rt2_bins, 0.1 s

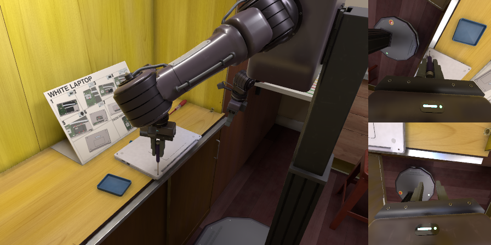R 254 -181 842, 17 3 -99, 16 -99 0, 32. L 349 220 884, 0 0 -100, 94 33 0, 15. Base. Camera -107 846 1501, 42 -73 -54, -85 -52 5

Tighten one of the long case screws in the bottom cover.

0 128 128 128 128 128 128 181 128 128 128 127 128 90 255 128 128 128
